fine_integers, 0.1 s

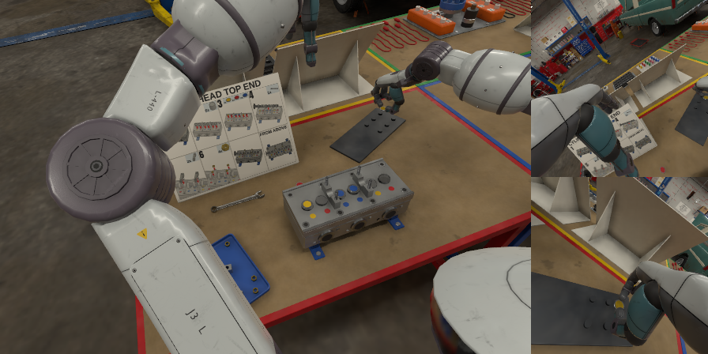R 924 -397 68, -1 -1 -100, 99 11 -1, 7, tips 25 38 133, 27 75 136, 9 55 81. L 804 -16 437, 0 0 -100, -100 0 0, 119, tips 22 14 152, 30 -130 154, 6 -130 154. Base. Camera 169 248 752, 66 -16 -73, -32 -94 -9
92448,-39748,6847,20912,23432,-135,679,2451,3795,13311,2690,7537,13563,881,5491,8124,80391,-1591,43669,22213,-22206,-15,11900,2153,1356,15193,2991,-12963,15359,581,-13016,15447,0,0,0

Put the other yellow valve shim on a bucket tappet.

90033,-37999,8447,20935,23490,-137,0,2491,4075,13204,2734,7264,13453,883,5500,8125,80444,-1627,43744,22216,-22213,-5,11900,2153,1356,15193,2991,-12963,15359,581,-13016,15447,8,-16,-2
